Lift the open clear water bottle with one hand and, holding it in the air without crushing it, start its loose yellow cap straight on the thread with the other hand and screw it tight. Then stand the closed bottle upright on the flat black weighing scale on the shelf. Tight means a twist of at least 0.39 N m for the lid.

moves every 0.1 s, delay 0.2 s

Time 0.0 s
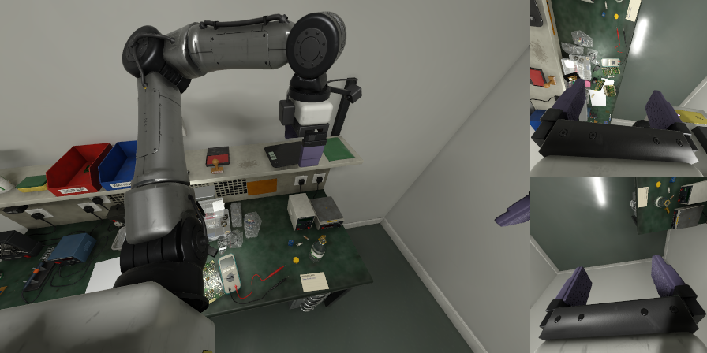C544 R582549270500600500482500598094e554519195 L519555331500600500518500402094e444522360 E580544

hold
B501500502
B502500507
B504500513
B506500520
B508500527
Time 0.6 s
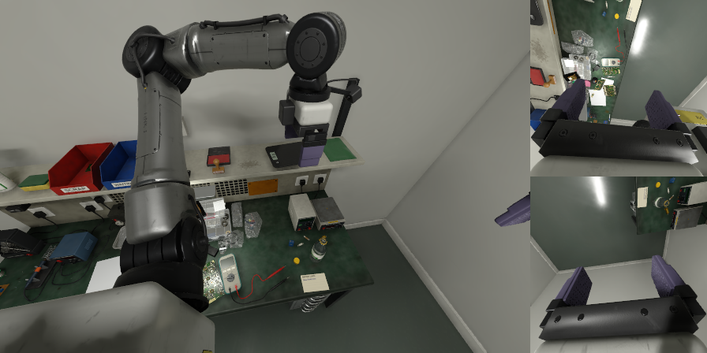C544 R582549270500600500482500598094e554519194 L519555331500600500518500402094e444522361 E580544

B510499534
B513499540
B515499546
B517498551
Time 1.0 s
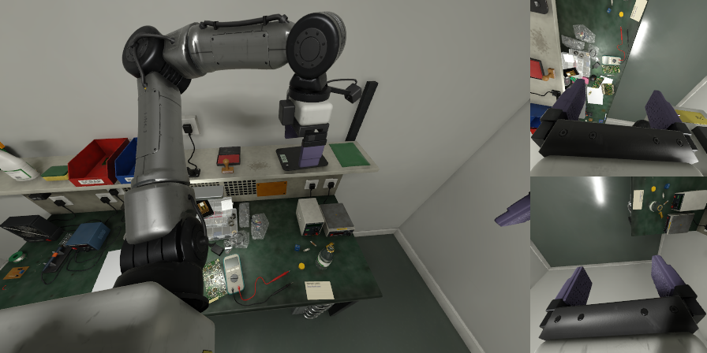C544 R582549270500600500482500598094e554519195 L519556331500600500518500402094e444522361 E580544

B519497556
B522495562
B524494567
B526493571
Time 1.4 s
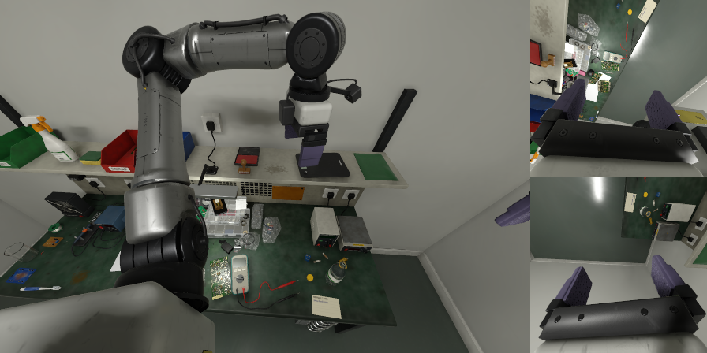C544 R582549270500600500482500598094e552519193 L519555331500600500518500402094e445522361 E580544

B527490574
B528488577
B528486580
B529484583
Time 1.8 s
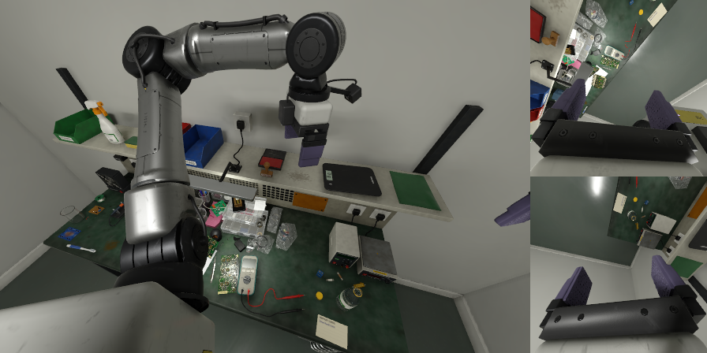C544 R582549270500600500482500598094e554519195 L519556331500600500518500402094e444522361 E580544

B529482585
B528479586
B527477586
B526475586
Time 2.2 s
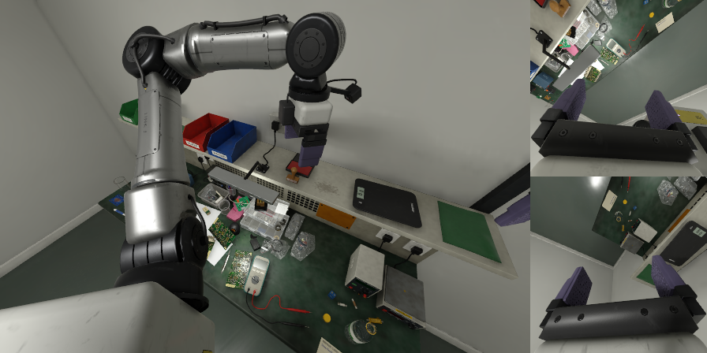C544 R582549270500600500482500598094e554519195 L519555331500600500518500402094e443522361 E580544

B524474585
B522473584
B519473582
B516473581
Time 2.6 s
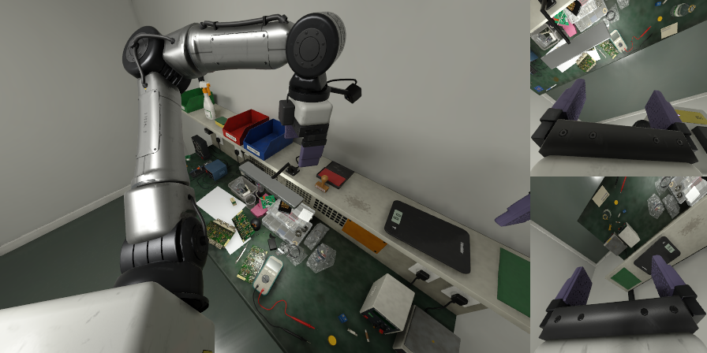C544 R582549270500600500482500598094e554519195 L519555331500600500518500402094e443522361 E580544

B514474578
B512474575
B510475571
B508477567
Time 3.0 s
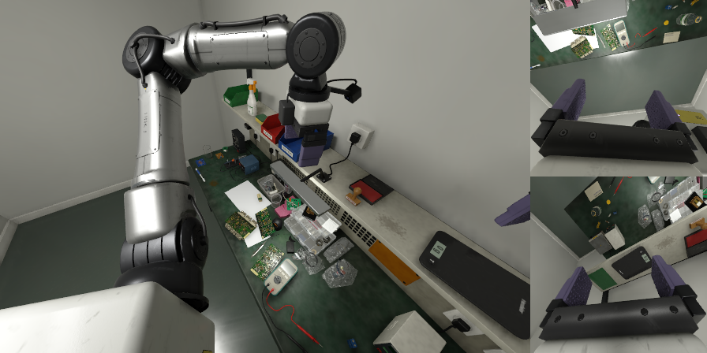C544 R582549270500600500482500598094e554519195 L519555331500600500518500402094e443522361 E580544

B505479562
B504481558
B503484553
B502486546
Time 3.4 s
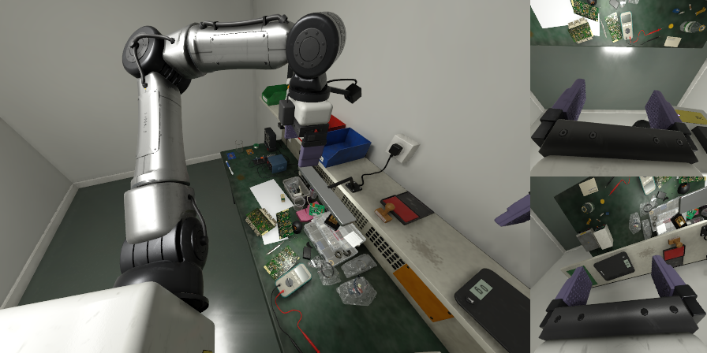C544 R582549270500600500482500598094e554519195 L519556331500600500518500402094e444522361 E580544

B501488540
B500489534
B500491528
B500494521
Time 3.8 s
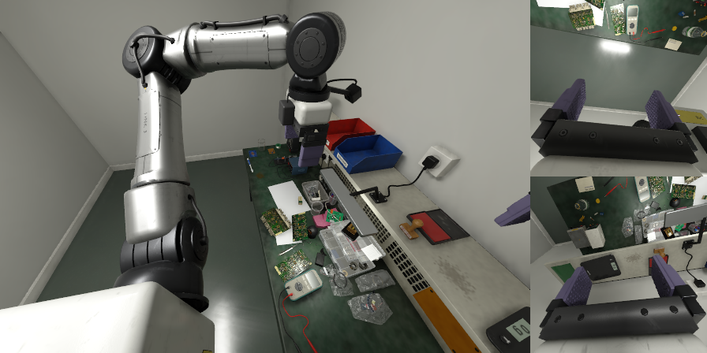C544 R582549270500600500482500598094e554519194 L519555331500600500518500402094e445522361 E580544

B500496515
B500498508
hold
hold
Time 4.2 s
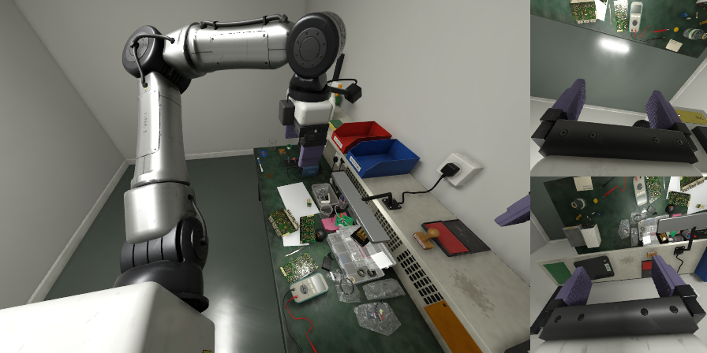C544 R582549270500600500482500598094e554519195 L519555331500600500518500402094e444522361 E580544

hold
R500502500 L500502500
R500507500e500507500 L500507500e500507500
R500515500e500515500 L500515500e500515500
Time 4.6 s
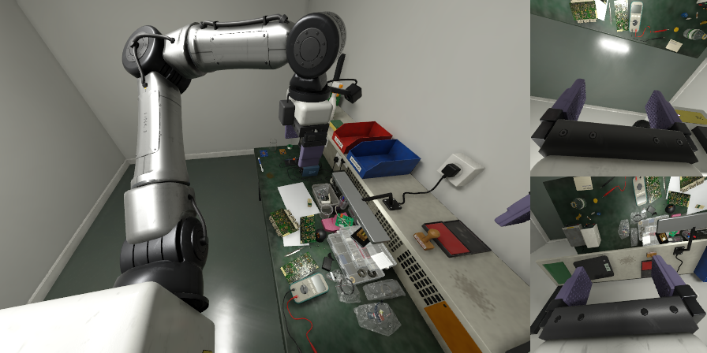C544 R582549270500600500482500598094e554519195 L519556331500600500518500402094e444522360 E580544

R500522500e500521500 L500522500e500521500
R500526500e502523499 L500526500e500524502
R500524500e501522499 L500524500e500523501
R500522500e500521499 L500522500e500521500
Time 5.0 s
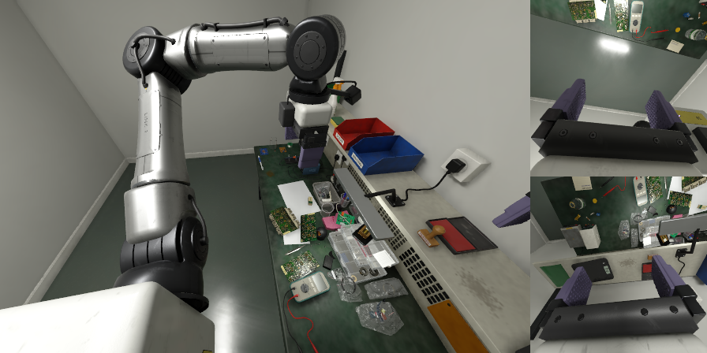C544 R582550270500600500482500598094e554518195 L519557331500600500518500402094e444521361 E580544

R500520500e500520500 L500520500e500520500
R500520500e500520500 L500520500e500520500
R500519500e500520500 L500519500e500520500
R500519500e500520500 L500519500e500520500
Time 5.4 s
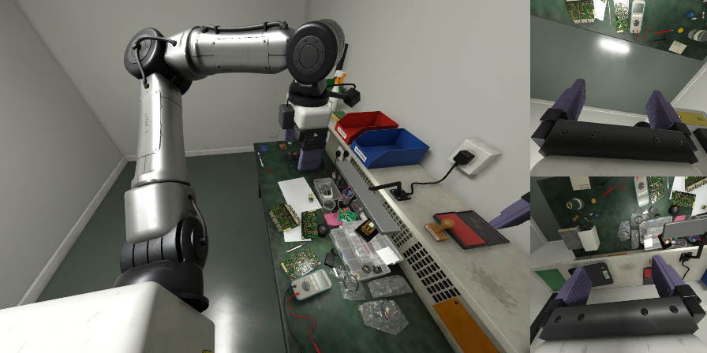C544 R582551270500600500482500598094e555519194 L519557331500600500518500402094e444522361 E580544

R500519500e500520500 L500519500e500520500
R500517500e499519500 L500518500e499519499
R500512500e497517502 L500512500e499516497
L500505500
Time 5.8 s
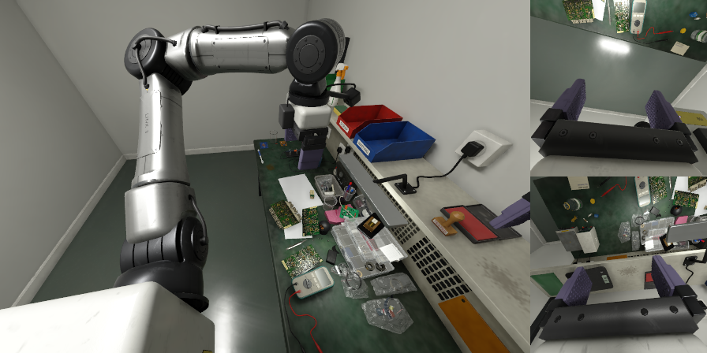C544 R582551270500600500482500598094e555519194 L519557331500600500518500402094e444522361 E580544

R500501500
hold
hold
hold
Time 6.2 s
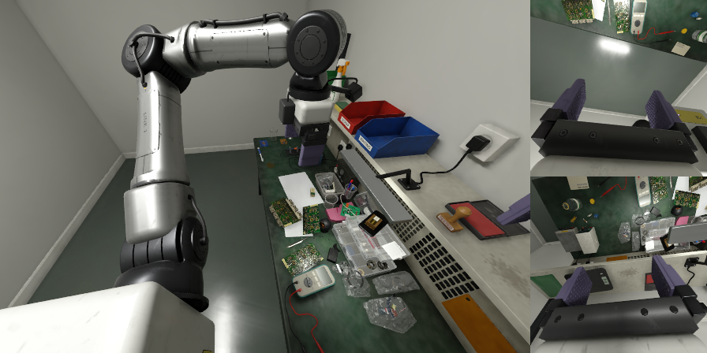C544 R582549270500600500482500598094e554519195 L519555331500600500518500402094e444522360 E580544

E498500
E484503
E458508
E426515
E395521
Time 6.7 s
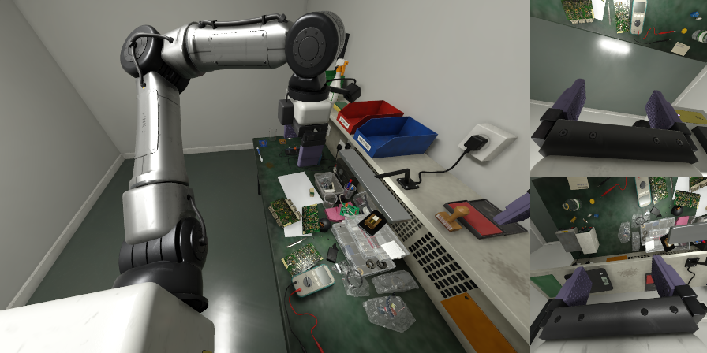C544 R581549271500600500480500598094e555519196 L517555331500600500520500402094e442522360 E579544

E369526
E352529
E344531
E346531
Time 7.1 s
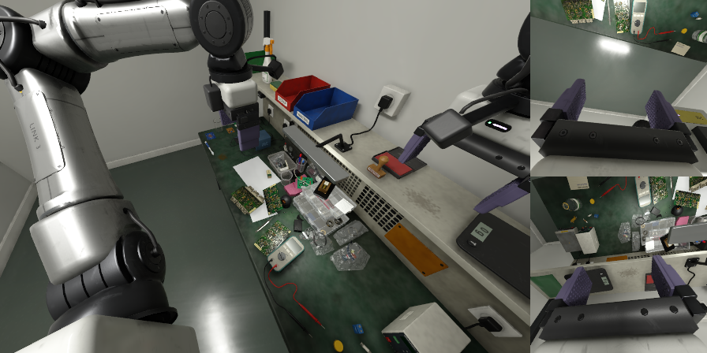C550 R555548305500600500438500579094e565517225 L471554330500600500562500421094e390520321 E552550

E358529
E379524
E408518
E443511
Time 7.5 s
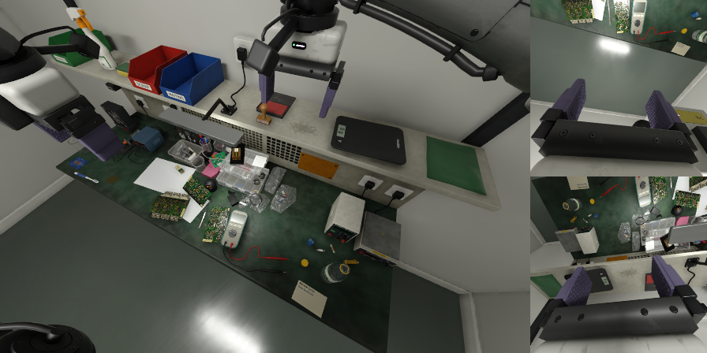C556 R507546324500600500405500532094e558515263 L422552299500600500595500468094e360518249 E519556

hold
hold
hold
hold
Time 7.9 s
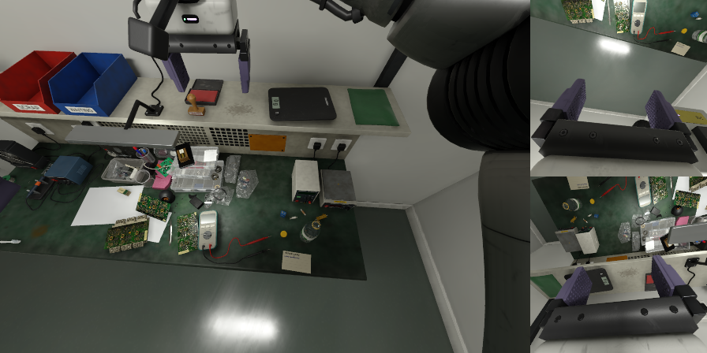C560 R478545323500600500400500501094e546514281 L406551273500600500600500499094e362517205 E501560

hold
hold
R502509500498501504500 L498509499501499498500
R503519500496503508500 L496519499503498495500
R506529499493505511500 L497530500504497491500
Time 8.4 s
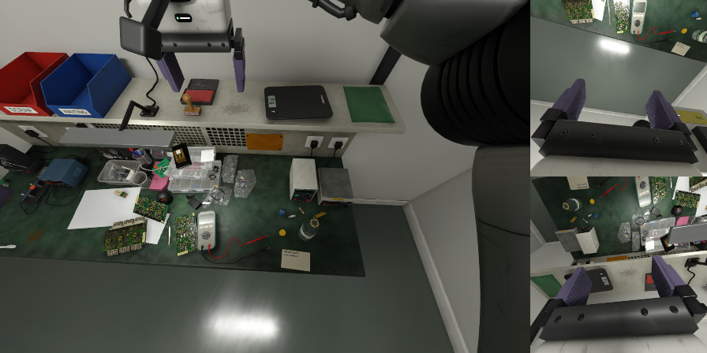C560 R477545322499600500400499500094e546514281 L405551272500600500600500500094e363517203 E500560

R506534497492507514500 L500536502504497489500
R507536495492508515500 L506539504503498489500
R508536493492508515500 L511539506502500489500
R507536493492508515500e538525509 L513538508501500489500
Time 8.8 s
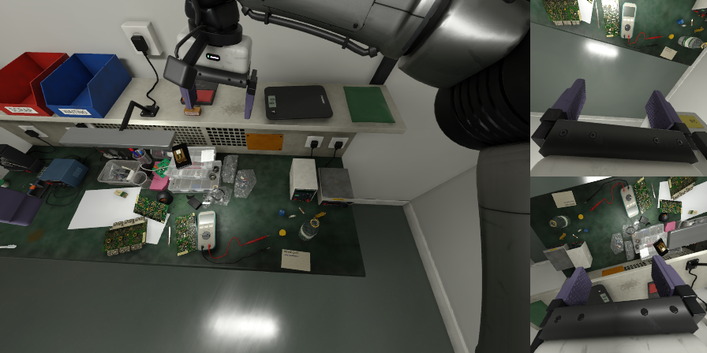C560 R479558322481598491402482509094e557521287 L405564272514599506599486504094e355532202 E500560

R507535493492509515500e537525506 L514537509500500489500
R507534493493510515500 L514537509499500490500e494530510
R508534492494510516500 L513537508498500491500e498516508
R508533492494509516500 L513537508497499491500e499513509
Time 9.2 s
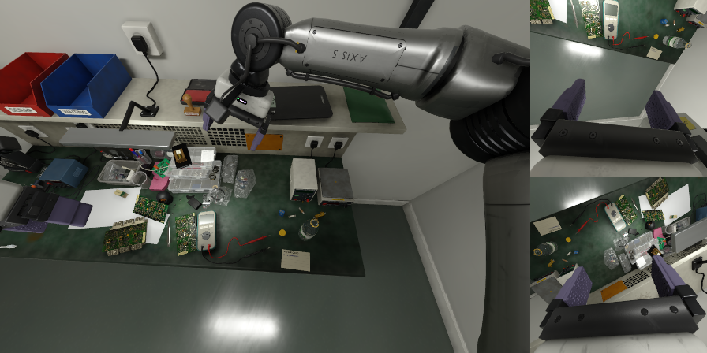C560 R483575318456588484412461527094e577535291 L411583276531595507595468504094e349553208 E500560

R507532492494509516500 L512537507497499492500e497528510
R507531492494509516500 L511538506497498493500e498538511
R509530491494509516500 L512538505497496494500e498538509
R509529490494509515500 L512538504497495495500e501533508
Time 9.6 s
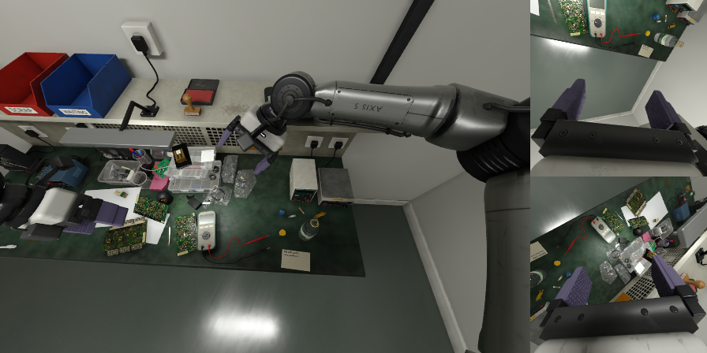C560 R486589315434574485428445542094e592549291 L416599279542590503590457507094e348564212 E500560

R509529490495509515500 L514537504497495496500e503536509
R509528490494509515500 L516537503496495496500e505543509
R510526489494509515500 L518535504496495497500
R511526489494510515500 L520534506496494499500
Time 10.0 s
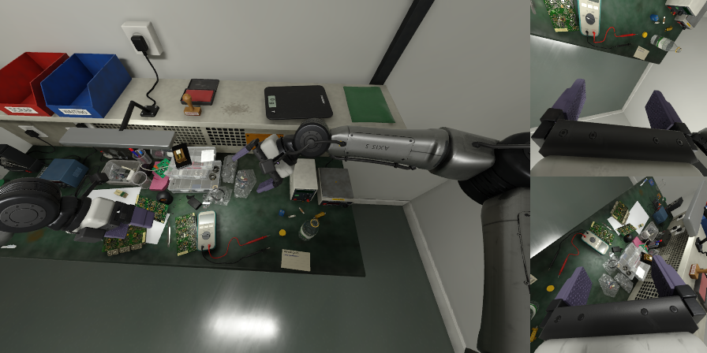C560 R490601311417555489449435556094e604564288 L422615281549587502586452516094e349581216 E500560

R512526488494511515500 L523531507495495500500
R512526487493511514500 L526529508494496501500
R513526486493511513500 L527528510494496503500
R513526485493512512500 L528527511494497504500
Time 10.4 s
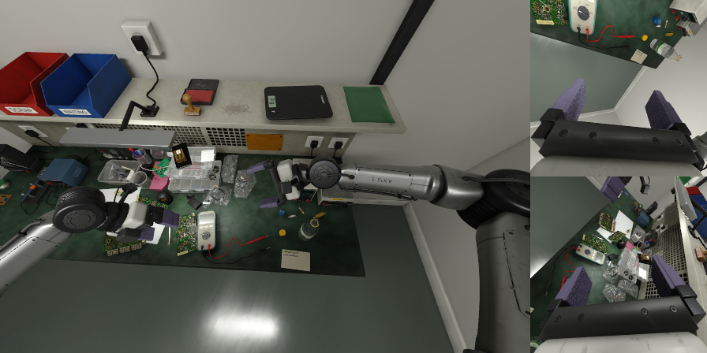C560 R494611306407538498471432567094e612577282 L431628283550587499584452525094e354596221 E500560

R514526483493513512500 L528526510493498505500
R515526482493514511500 L528526510493498506500
R516526481493514510500 L528525509494498507500
R516525480493515509500 L529525508494499508500
